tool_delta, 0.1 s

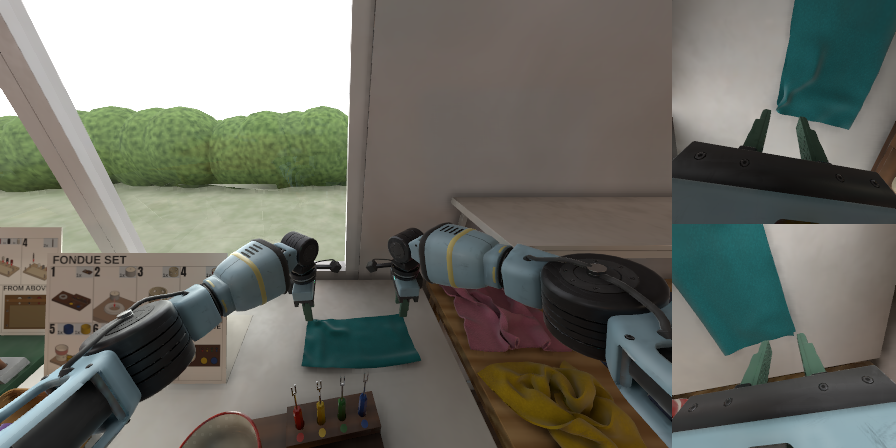R 186 511 449, 7 100 -1, 1 1 100, 37. L -74 515 439, 7 100 -2, 1 -2 -100, 37. Base. Head 0 29. Camera 576, 0 48 88, 100 0 0

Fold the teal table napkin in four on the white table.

R499496485499501505500 L499504486503499500500 B500500500 E500500
